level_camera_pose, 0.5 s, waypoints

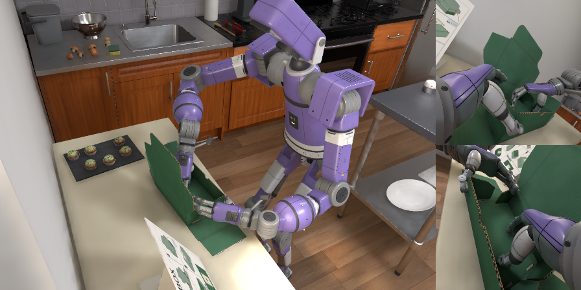R -77 905 924, 0 100 0, -18 -1 -98, 59, tips 14 8 124, 21 83 125, 4 82 125, -12 84 122. L 10 857 829, -56 26 79, 82 33 47, 96, tips 15 16 120, 21 -107 122, 6 -111 122, -5 -111 119. Base. Camera 1772, 3 60 80, 100 -5 0
R481726481500600500482499402059t500500500i500500500m500500500r500500500 L502714457444526579582533547096t500500500i500500500m500500500r500500500 B500500500

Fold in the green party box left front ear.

R481730482500600500482500402044t501504500i500499500 L502716457445525579583529548084t501490504i500508504m498508504r492510502
